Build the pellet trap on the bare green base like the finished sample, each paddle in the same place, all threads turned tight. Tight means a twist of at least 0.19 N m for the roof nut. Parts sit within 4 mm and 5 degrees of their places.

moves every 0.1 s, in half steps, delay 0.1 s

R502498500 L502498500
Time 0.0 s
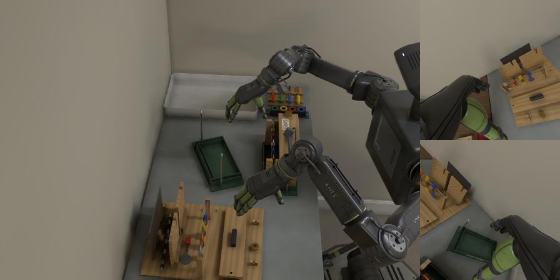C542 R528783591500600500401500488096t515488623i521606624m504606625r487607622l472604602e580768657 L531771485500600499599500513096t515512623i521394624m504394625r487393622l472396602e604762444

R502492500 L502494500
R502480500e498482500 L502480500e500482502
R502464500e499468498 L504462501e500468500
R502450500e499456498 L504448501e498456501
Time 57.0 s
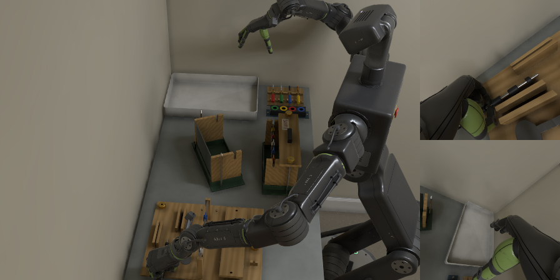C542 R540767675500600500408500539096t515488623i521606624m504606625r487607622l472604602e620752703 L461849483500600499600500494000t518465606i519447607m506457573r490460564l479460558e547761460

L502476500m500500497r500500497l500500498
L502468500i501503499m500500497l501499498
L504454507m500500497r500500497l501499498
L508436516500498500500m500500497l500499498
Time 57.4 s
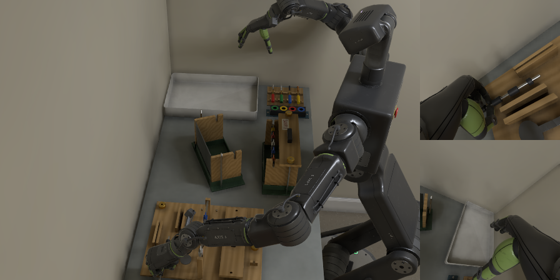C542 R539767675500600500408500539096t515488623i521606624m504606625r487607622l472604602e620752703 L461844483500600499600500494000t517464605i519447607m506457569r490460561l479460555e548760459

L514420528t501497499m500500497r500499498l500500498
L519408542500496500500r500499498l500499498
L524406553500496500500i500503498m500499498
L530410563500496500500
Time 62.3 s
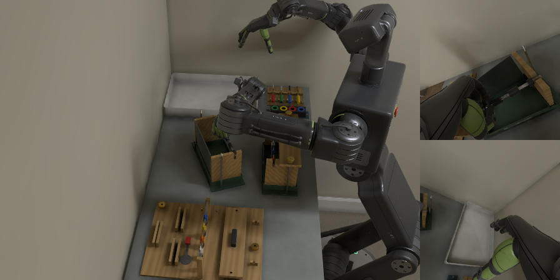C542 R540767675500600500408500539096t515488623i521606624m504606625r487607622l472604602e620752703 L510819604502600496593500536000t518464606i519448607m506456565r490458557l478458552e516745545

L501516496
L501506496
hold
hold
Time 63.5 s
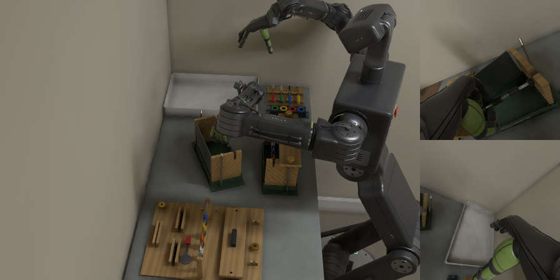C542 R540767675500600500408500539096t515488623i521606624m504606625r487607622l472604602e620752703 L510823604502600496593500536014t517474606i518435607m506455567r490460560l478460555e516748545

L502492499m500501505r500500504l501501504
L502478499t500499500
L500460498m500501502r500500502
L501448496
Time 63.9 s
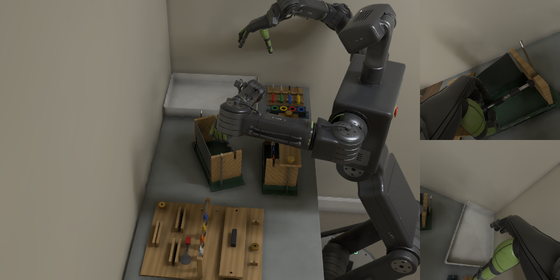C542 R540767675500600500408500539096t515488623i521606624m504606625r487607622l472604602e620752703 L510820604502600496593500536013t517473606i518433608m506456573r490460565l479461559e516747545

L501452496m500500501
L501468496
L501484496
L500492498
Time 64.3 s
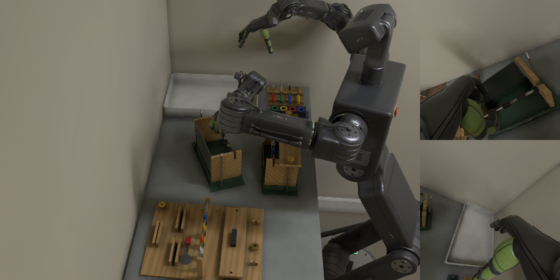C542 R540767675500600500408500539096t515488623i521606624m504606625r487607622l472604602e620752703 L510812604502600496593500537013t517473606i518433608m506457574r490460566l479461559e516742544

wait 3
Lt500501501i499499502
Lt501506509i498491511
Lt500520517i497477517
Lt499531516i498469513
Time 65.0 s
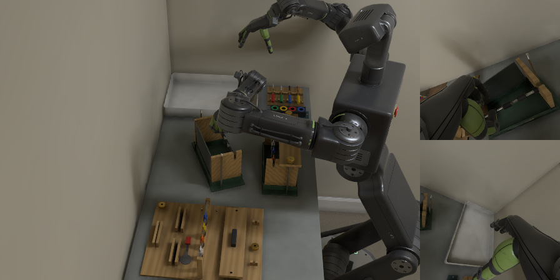C542 R540767675500600500408500539096t515488623i521606624m504606625r487607622l472604602e620752703 L510811604502600496593500537015t518474609i517431612m506456574r490460566l479461559e516742543

Lt500531508i500475505
Lt498521500
Lt498510498i501493499
Li500496499
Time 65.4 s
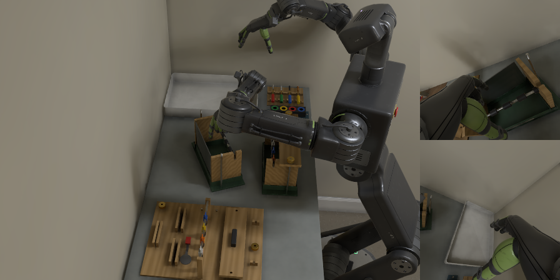C542 R540767675500600500408500539096t515488623i521606624m504606625r487607622l472604602e620752703 L510811604502600496593500537066t517508624i515398625m506456574r490460566l479461559e516742544

hold
hold
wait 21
L502480499t500486502i500514502
L501462496502502500500t500483502i500518502e503474495
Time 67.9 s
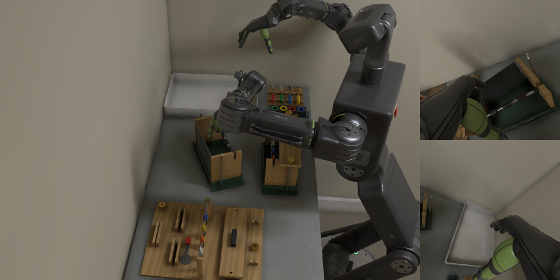C542 R540767675500600500408500539096t515488623i521606624m504606625r487607622l472604602e620752703 L510811604502600496593500537072t515512623i515395624m506456574r490460566l479461559e516742544

L494450484502514500500t500484501i500516501
L485448470505530497500t500489500i500511500
L474466455507548496500t500489500i500511500
L467492443510562494500t500486500i500512500
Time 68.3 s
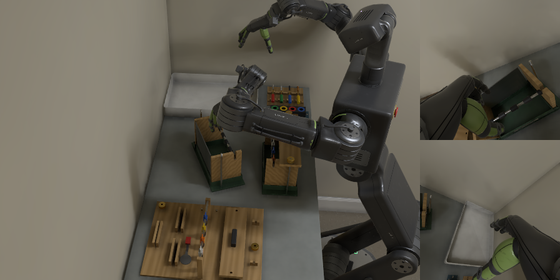C542 R540767676500600500408500539096t515488623i521606624m504606625r487607622l472604602e620752703 L509802601502600498597499526044t515494625i515414625m506456574r490460566l479461559e516736536

L462506435512572493500i500512500e505512351
L462508435512576493500t500491500i500512500
L464506436512576495500t500491500i500505500
L464508436512574495500t500492500i500506500e540526378
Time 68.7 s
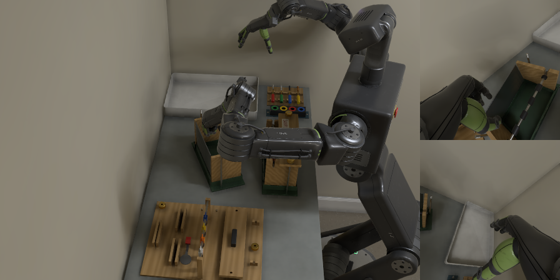C542 R540767675500600500408500539096t515488623i521606624m504606625r487607622l472604602e620752703 L501802589507600503597494475023t515481625i515428626m506456574r490460566l479461559e517737505

L467508443512568495500t500498499i500505499m500500499e539518407
L469504451512562495500t500495498i500510498m500500497r500500497l500500498e532516434
L472506454510558494500t500498499i500502499m499500500r500500501l501500500
L474504455507556496500t500493499i500504499m500500499r500500499l500500499
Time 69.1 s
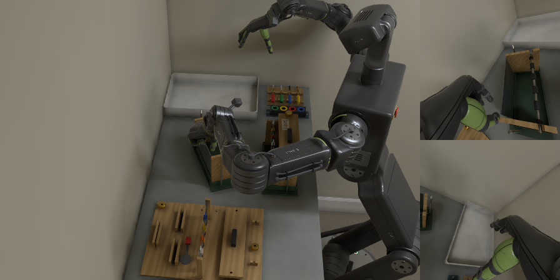C542 R540767675500600500408500539096t515488623i521606624m504606625r487607622l472604602e620752703 L494804577514599506572494431013t515474624i515436625m506456573r490460565l479461559e525742484

L474504455507556496500t500494499m500500497r500500497l501499498e509534482
L475506451508562494500r500500497l501500497e499546496
L477506443506570493500t500502501i500498501m500500502r500500502l500500501e489544512
L480506440504574491500t499505502i499495502m500501503r500500502l500500502
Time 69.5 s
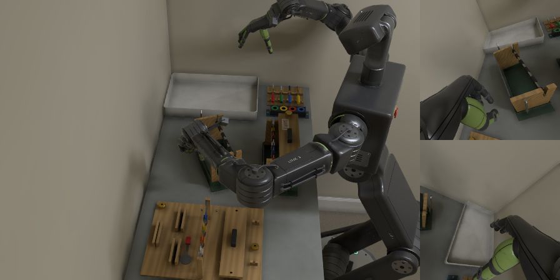C542 R540767675500600500408500539096t515488623i521606624m504606625r487607622l472604602e620752703 L488806566521598504538496408004t515467623i516439624m506456570r490460563l479460557e527750480

L482506438502576490500i499495501r500500502l500500502
L486506437498578491500m500500502r500500501l500500501
L491508436494578490500t500501500i500499500m500499501l500500501
L495508435492578490500e468496574
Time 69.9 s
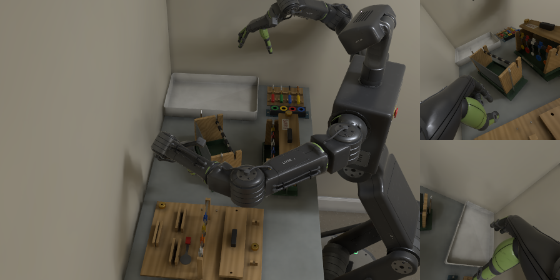C542 R539767675500600500408500539096t515488623i521606624m504606625r487607622l472604602e620752703 L484807552527596492484496401011t515472625i515435625m506457573r490460565l479461559e522755488

L496508433490578491500e469490577
L496506433490576491500e476494572
L498508434488574491500e480500565
L499508436487572493500
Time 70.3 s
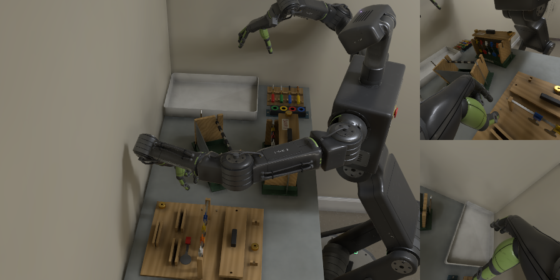C542 R540767675500600500408500539096t515488623i521606624m504606625r487607622l472604602e620752703 L482810537524593473433496426012t515472624i515434626m506456574r490460566l478461559e517755502

L499506438489570493500
L499506438489566493500e492458535
L497516437489566493500e497472522
L498536440489566493500
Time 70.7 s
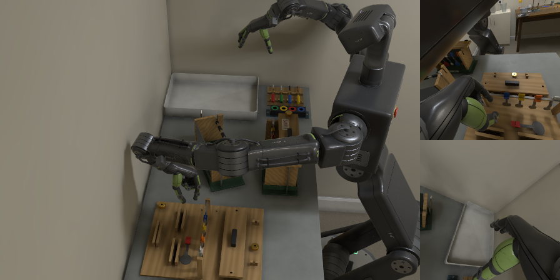C542 R540767675500600500408500539096t515488623i521606624m504606625r487607622l472604602e620752703 L481811523512589457405497468012t515472624i515434626m506456574r490460566l478461559e515750509

L499564452493552494500
L501582469495532495500
L501588486499516498500
L501576496
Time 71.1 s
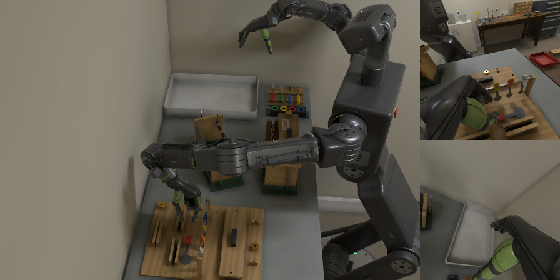C542 R540767675500600500408500539096t515488623i521606624m504606625r487607622l472604602e620752703 L481824513499587450400502505012t515472624i515434626m506456574r490460566l478461559e514754510

L502552500
L502528500500500502500
L502510499
hold
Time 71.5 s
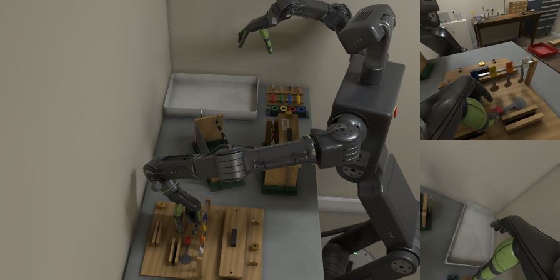C542 R540767675500600500408500539096t515488623i521606624m504606625r487607622l472604602e620752703 L480837513498587450400502508012t515472624i515434626m506456574r490460566l478461559e514762514

hold
L502496500
hold
hold
L504498501
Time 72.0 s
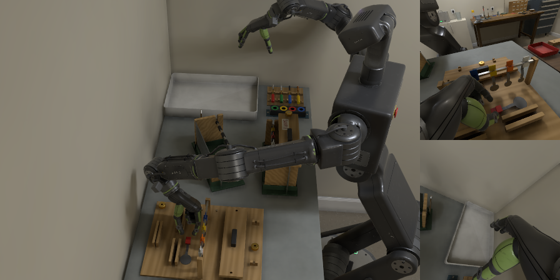C542 R540767675500600500408500539096t515488623i521606624m504606625r487607622l472604602e620752703 L480837513497587450400502508012t515472624i515434626m506456574r490460566l478461559e514762514

L504496501
L504496501
hold
hold
hold
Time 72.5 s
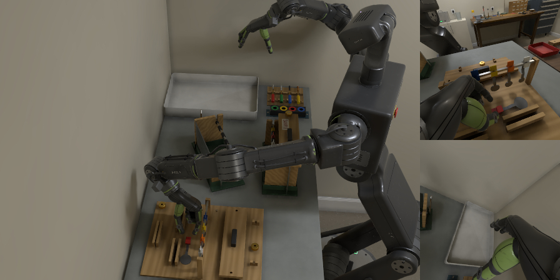C542 R540767675500600500408500539096t515488623i521606624m504606625r487607622l472604602e620752703 L481837513497587450400502508012t515472624i515434626m506456574r490460566l478461559e514762513

L502512499
L502524499
L500526500
L500524500
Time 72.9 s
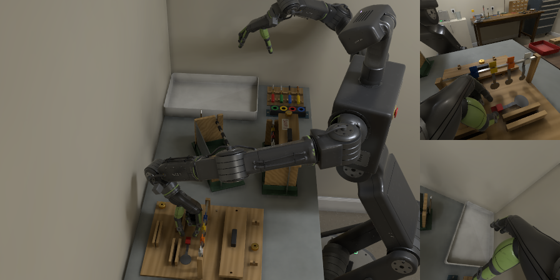C542 R540767675500600500408500539096t515488623i521606624m504606625r487607622l472604602e620752703 L481840513498587450400502508012t515472624i515434626m506456574r490460566l478461559e515764515

L502518500
L504512499
hold
hold
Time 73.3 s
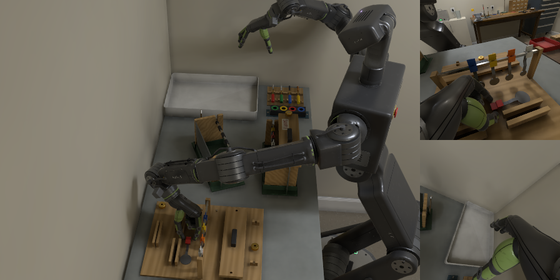C542 R540767675500600500408500539096t515488623i521606624m504606625r487607622l472604602e620752703 L480844513497587450400501508012t515472624i515434626m506456574r490460566l478461559e515767517

hold
Lt500495500i500505500
hold
Lt500495500i501506500
Lt500495500i501506500
Li501506500
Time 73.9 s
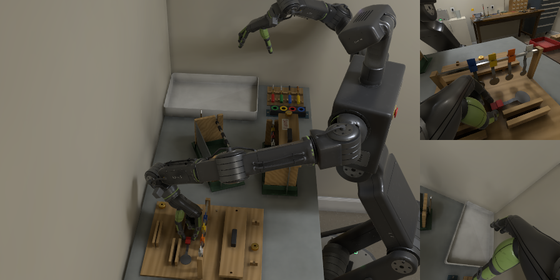C542 R540767675500600500408500539096t515488623i521606624m504606625r487607622l472604602e620752703 L480844513497587450400501508006t516469625i515439626m506456574r490460566l478461559e515767517

Lt499497499i500504499
L502498499t500494498i501506498m500500497r500499498l501500498
L502488499i501504498r500500497
L502472499t500495498i500503498m500500497l501500497
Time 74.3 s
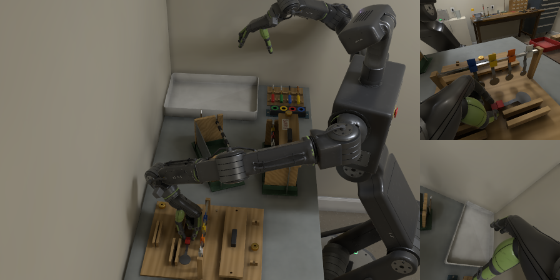C542 R540767675500600500408500539096t515488623i521606624m504606625r487607622l472604602e620752703 L480844513497587450400501508005t515468625i516441626m506456574r490460565l479461559e515767517

L502456499m500500497r500500497
L502446499t500496499m500500497l500499498e497460487
L502440499r500499498
L502438500
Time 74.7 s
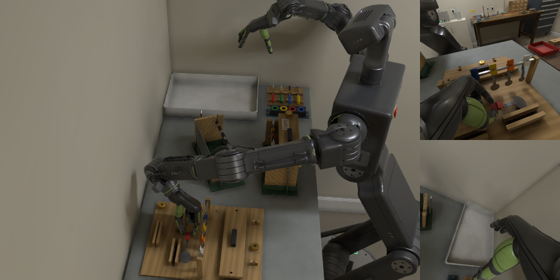C542 R540767675500600500408500539096t515488623i521606624m504606625r487607622l472604602e620752703 L480836513497587450400501508004t515468624i516440625m507456569r490460562l479460556e514761513

L502440500
L502440499
L504438499501502504500
L504434499502506511500
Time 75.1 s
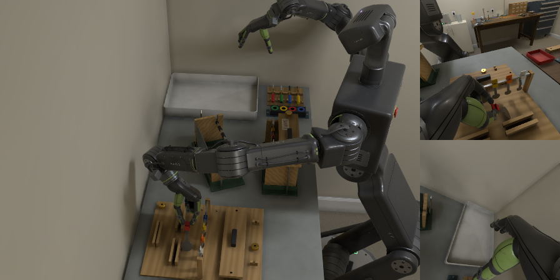C542 R540767675500600500408500539096t515488623i521606624m504606625r487607622l472604602e620752703 L480823513497587450400501508005t515468624i516440625m507456569r490459561l479460555e515753509

L507424498500508516500e513442464
L509416498500510518500
L507408498502510517500
L506404499502508517500
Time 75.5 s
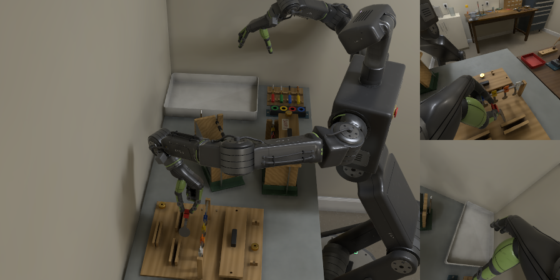C542 R540767675500600500408500539096t515488623i521606624m504606625r487607622l472604602e620752703 L481808513485586452401491514005t515468624i516440625m507456569r490459561l479460555e518741500

L511404505503510515500e522444477
L520408511501514513500e524436485
L539422528502518509500e523442491
L555442544503522503500e519454496
